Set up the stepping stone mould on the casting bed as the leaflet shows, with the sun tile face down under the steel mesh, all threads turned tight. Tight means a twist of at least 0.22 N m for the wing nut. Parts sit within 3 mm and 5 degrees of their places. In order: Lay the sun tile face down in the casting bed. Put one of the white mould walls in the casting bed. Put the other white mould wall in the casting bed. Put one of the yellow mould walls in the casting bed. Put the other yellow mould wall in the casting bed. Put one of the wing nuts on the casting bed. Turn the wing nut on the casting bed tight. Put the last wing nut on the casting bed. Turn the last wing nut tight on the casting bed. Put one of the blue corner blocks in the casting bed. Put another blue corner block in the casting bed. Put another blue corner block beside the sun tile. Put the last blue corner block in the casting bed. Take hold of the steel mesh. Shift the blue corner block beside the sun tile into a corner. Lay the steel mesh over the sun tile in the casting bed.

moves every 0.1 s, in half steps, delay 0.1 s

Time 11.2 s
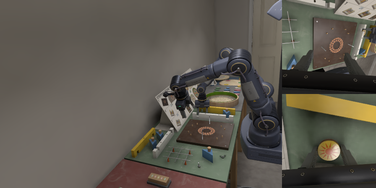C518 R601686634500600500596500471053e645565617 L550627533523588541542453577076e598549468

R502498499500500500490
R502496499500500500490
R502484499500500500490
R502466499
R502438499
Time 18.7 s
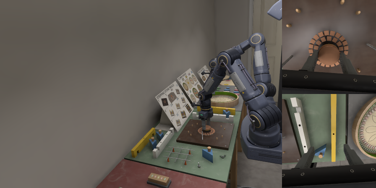C518 R627641638500600500548500588072e690547607 L588675565500600500569500572053e609554522

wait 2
R499498496
L499498496
R499498496
hold
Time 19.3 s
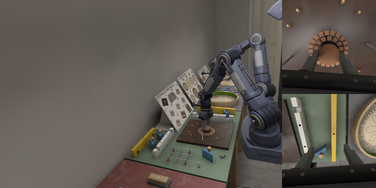C518 R627641638500600500548500588072e690547607 L588675565500600500569500572053e609554522

hold
hold
L500512500502502499500
L500522500505502497500
R501498497 L499524498
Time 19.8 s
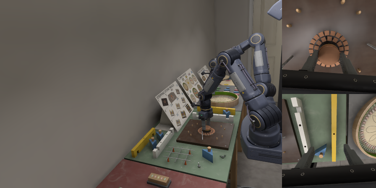C518 R627640638500600500548500588072e690547607 L587676565501600500569499572053e608555523

L501520497
hold
hold
hold
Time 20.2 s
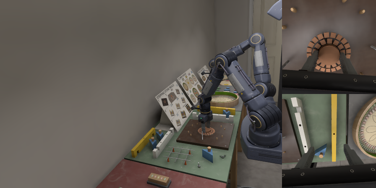C518 R627640638500600500548500588072e690547607 L587680565502600502570497572053e606557524

L501502497499500498517
hold
L501502497500500500500
hold
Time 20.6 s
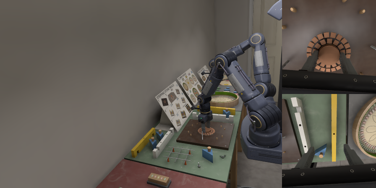C518 R627640638500600500548500588072e690547607 L587680565502600502570497572053e605557524

hold
hold
L501496497
L502484499
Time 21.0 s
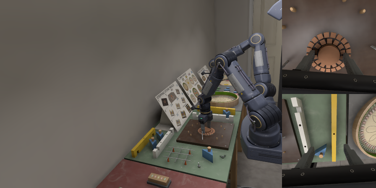C518 R627640638500600500548500588072e690547607 L587680565502600502570497572070e606557524

L496470498500502500500
L470462489500516500500
L438460480501532502460
L407470472501546502500
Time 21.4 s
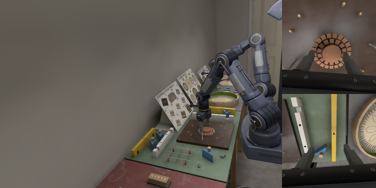C518 R627640638500600500548500588072e690547607 L581673563502600502578498563070e603554518

L388480468501556502500
L378486465501560502500
L380488464499562503500
L380488464499562503500
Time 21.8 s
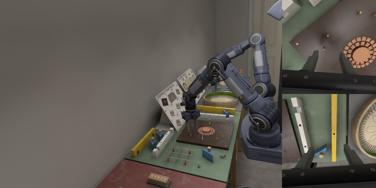C518 R627640638500600500548500588072e690547607 L556670556502600501597498525037e589558508

L381488465499560503500
L380488464499560503500
L384488466499560503500
L392490467501556502500
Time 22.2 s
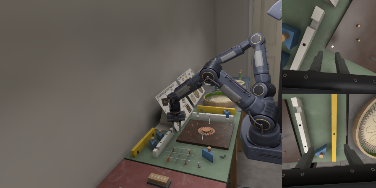C518 R627640638500600500548500588072e690547607 L530667549501600500598499480030e577567501

L405490471501550502500
L429492478499538503500
L455494487499524503500
L479496495
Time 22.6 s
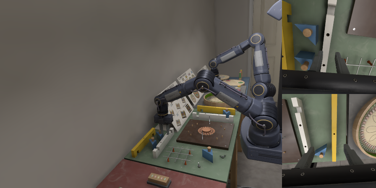C518 R627640637500600500548500588072e690547607 L515666544500600500589500454030e570573499

hold
L502500499500500500500
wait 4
L502510499
L503526501
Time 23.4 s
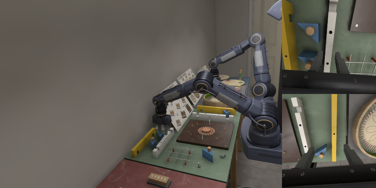C518 R627640637500600500548500588072e690547607 L513666544500600500588500452030e569575499

L502546499
L502556499
L502548499
L502532499501500502470
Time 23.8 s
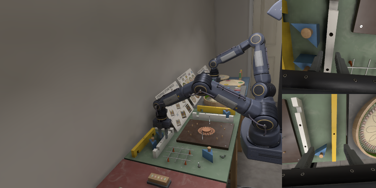C518 R627640637500600500548500588072e690547607 L513676544500600500588500452030e566580501

L503516498
hold
hold
hold
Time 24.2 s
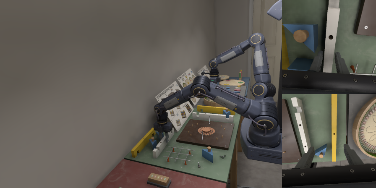C518 R627640637500600500548500588072e690547607 L513680544499600500588500452026e566581501

hold
L500496500
L500486500
L503468498
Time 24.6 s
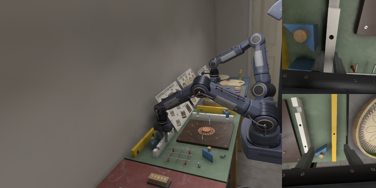C518 R627640637500600500548500588072e690547607 L513679544500600500588500452020e566581501

L516444491
L534430486
L566442491
L593470504
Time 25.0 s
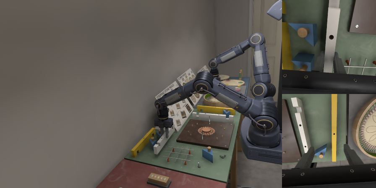C518 R627640637500600500548500588072e690547607 L518668542499600500588501452020e572570496

L602488534
L596492562
L591494578
L584492583
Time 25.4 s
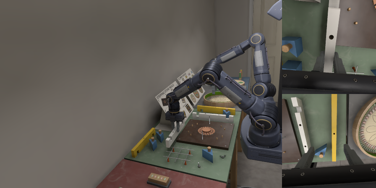C518 R627640638500600500548500588072e690547607 L539665552499600500588501452020e580563501

L583492586e530496557
L585494585e532498561
L578502578
L565510567
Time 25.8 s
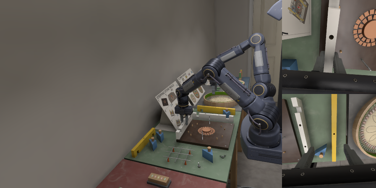C518 R627640638500600500548500588072e690547607 L554665568499600500588501452020e585562510

L541518542
L520520518
L504512502502500499500
L501504497
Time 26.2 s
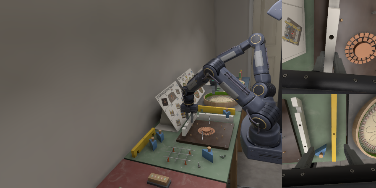C518 R627640638500600500548500588072e690547607 L564669578500600500588500452020e588565518

hold
hold
L501504497
L499514498500502500500
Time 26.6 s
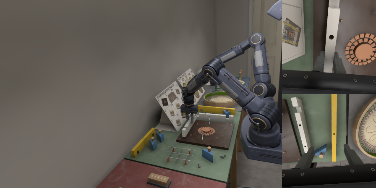C518 R627640638500600500548500588072e690547607 L563669578500600500588500452020e588565518

L499518498
L502518499
L502516499
L501514497
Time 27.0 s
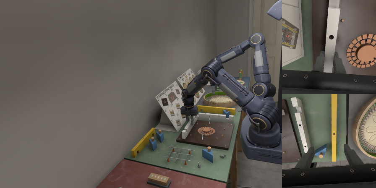C518 R627640638500600500548500588072e690547607 L563674578500600500587500451020e586567520

L501508497
hold
hold
R496506488500500500464 L502500499500500500510
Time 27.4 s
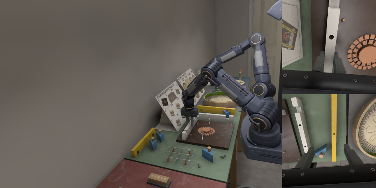C518 R627640638500600500548500588072e690547607 L563675578500600500587500451020e586567520

R490518478 L502498499
R480536460 L501484497
R470550443 L499464496500498500500
R463562428 L500434486500494500500
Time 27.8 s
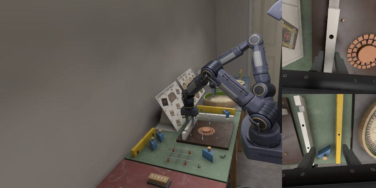C518 R624646632500600500548500588057e688548609 L563673578500600500588500452030e586567520

R459570424 L496414469500484500500
R462566427 L489422432500466500500
R466560433e441526531 L483442398500446500500
R476542451 L481460377500436500500
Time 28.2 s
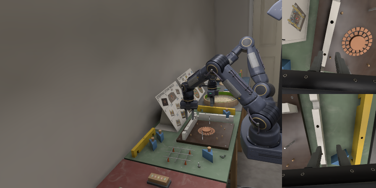C518 R615661617500600500548500588036e677551615 L562657568500600500595500469030e590558511

R487524470 L480470376500434500500
R494510485 L478472369500430500500
L479472371499432498500
L480472373499434498500
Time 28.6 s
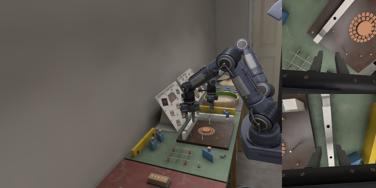C518 R612666611500600500548500588036e670555618 L556650538500600501597500524030e599548488

L479472371499432498500
L479472374498432501500
L477472372498432501500
L481472382499438498500
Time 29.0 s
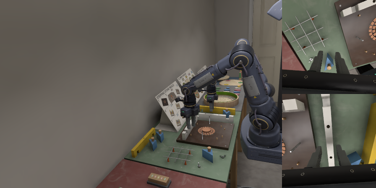C518 R612666611500600500548500588036e670555618 L552645514499600501577500563030e605545476

L484476397499446498500
L485482423498458501500
R502500499 L491490452498474501500
L497494478
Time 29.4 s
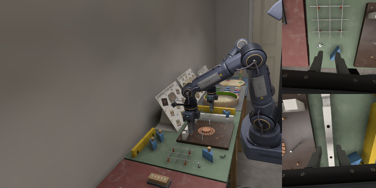C518 R612666611500600500548500588036e670555618 L549641494500600500549500587030e612544466

hold
L502498499500500500500
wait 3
R503498501
L504498502
hold
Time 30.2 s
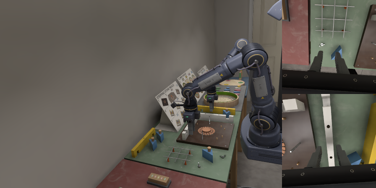C518 R612666611500600500548500588036e670555618 L549640493500600500547500588030e612544466

R501500502
L502500499
hold
R502506499
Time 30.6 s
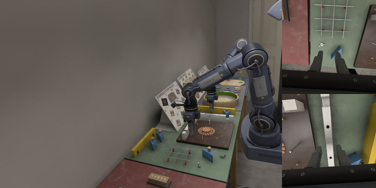C518 R612666612500600500548500588036e670555618 L549640493500600500547500588030e612544466

R503518501
R503536501
R503554501
R502554499
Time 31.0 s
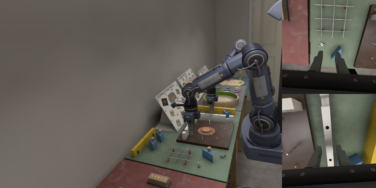C518 R612672612500600500548500588036e666558620 L549640493500600500547500588030e612544466

R502542499
R502524499501500502465
R502510499
hold
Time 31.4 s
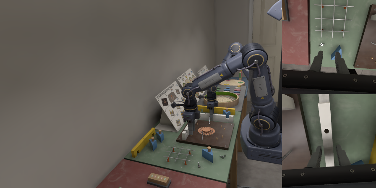C518 R612680612500600500548500588036e661560622 L549640493500600500547500588030e612544466

hold
hold
hold
R501490502
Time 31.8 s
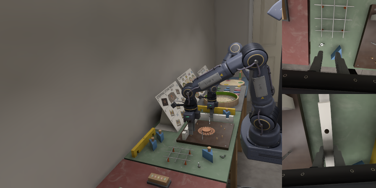C518 R613680612500600500548500588019e661560622 L549640493500600500547500588030e612544466

R503476501
R502448499
R502416499
R500400483500488500500
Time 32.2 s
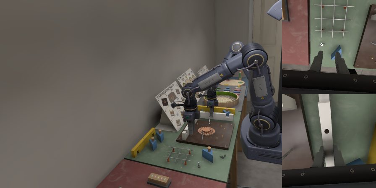C518 R613672612500600500548500588019e668556619 L549640493500600500547500588030e612544466

R500406451500466500500
R498432423500446500500
R499468403500430500500e496494491
R499496396499422498500e471506503
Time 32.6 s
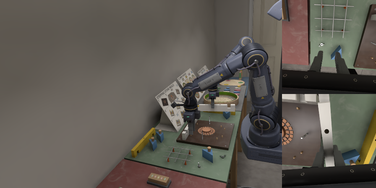C518 R612656603499600500527500596019e675551613 L549640493500600500547500588030e612544466

R499504396499422498500e458510502
R499504393500422500500e450512498
R500504391500422500500e442514497
R500504391500420500500e432516493
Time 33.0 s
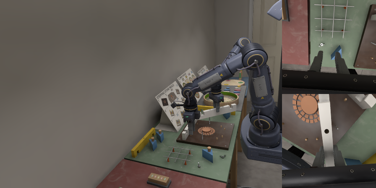C518 R612657578500600501463500593019e663553613 L549640493500600500547500588030e612544466

R499506393498420501500
R500520405498430501500
R500544420500442500500
R499554442500458500500
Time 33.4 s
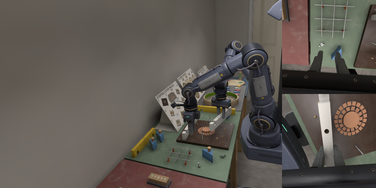C518 R612660556500600500420500559019e646558608 L549640493500600500547500588030e612544466

R499546474498482501500
R503528493498496501500
R504510502
hold
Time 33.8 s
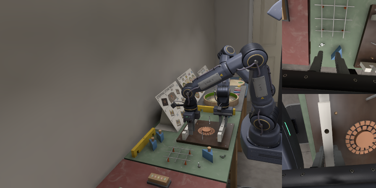C518 R611669551500600500412500548019e639562606 L549640493500600500547500588030e612544466

hold
R503498501
R502502499
R503510501
R503516501
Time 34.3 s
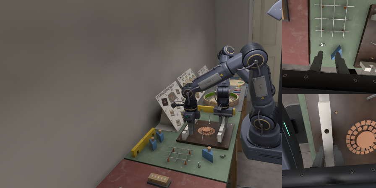C518 R611670551500600500412500548019e638562606 L549640493500600500547500588030e612544466

R503518501
R502518499
R503518501
R503512501
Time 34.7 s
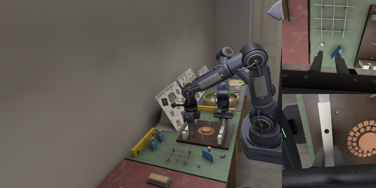C518 R612674551500600500412500548019e635564605 L549640493500600500547500588030e612544466

hold
R503500501
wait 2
R503500501500498500517
hold
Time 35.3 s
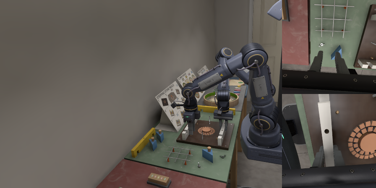C518 R612675551500600500412500548019e634564605 L549640493500600500547500588030e612544466

hold
hold
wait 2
R502492499
R500478500
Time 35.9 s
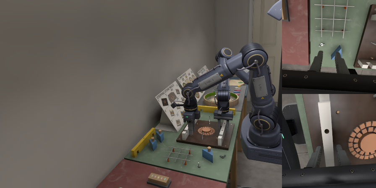C518 R612675551500600500412500547036e635564605 L549640493500600500547500588030e612544466

R501450502500502500500e531482513
R502420503e553470517
R507412524500512500500e578462524
R515426560500530500500e601462530
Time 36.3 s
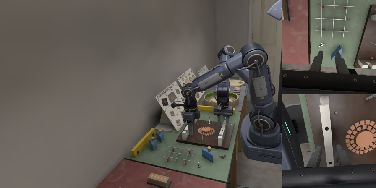C518 R611665551500600500412500548036e641560607 L549640493500600500547500588030e612543466

R522456595500548500500
R526488616500560500500
R526510623500562500500
R526518623502562499500
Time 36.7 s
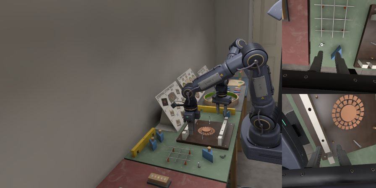C518 R616656572499600500436500577036e668552613 L549640493500600500547500588030e612544466

R528518624502564499500
R525516621500564500500
R526516626500564500500
R526516626502564499500
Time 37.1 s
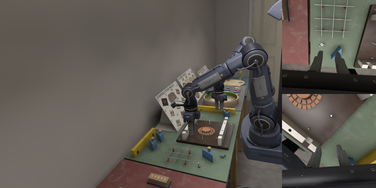C518 R621660599500600499479501598036e680551614 L549640493500600500547500588030e612544466

R527516620502562499500
R525516624503564501500e518510519
R525516621503562501500
R525514609500556500500
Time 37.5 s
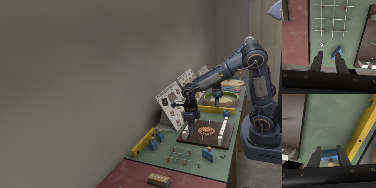C518 R625663622500600500519500598036e683552616 L549640493500600500547500588030e612544466

R520512588500546500500
R514508559503530501500
R507504532503518501500
R504500512
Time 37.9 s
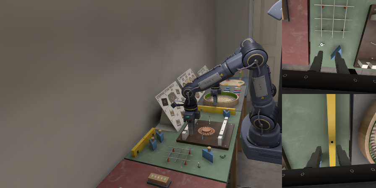C518 R629666641500600500551500586036e684555620 L549640494500600500547500588030e612544466

R501498502
hold
hold
hold
R501512497
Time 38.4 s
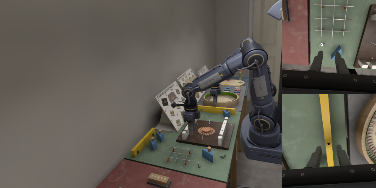C518 R629666643500600500553500585036e684555620 L549640493500600500547500588030e612544466

R501528497
R501546497
R501554497
R502548499
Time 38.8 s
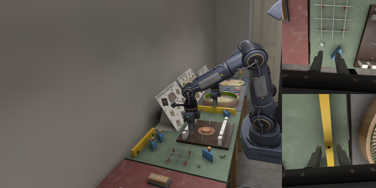C518 R629673642500600500553500585036e681557623 L549640493500600500547500588030e612544466

R502534499500500500464
R502516499
hold
hold
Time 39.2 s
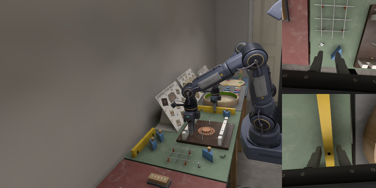C518 R629680642500600500553500585022e677561627 L549640493500600500547500588030e612544466

hold
hold
R502496499
R502484499
R502464499
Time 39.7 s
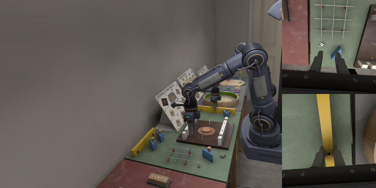C518 R629679642500600500553500585020e678560627 L549640494500600500547500588030e612544466

R501434497
R498406494
R486400473
R472408446500498500500
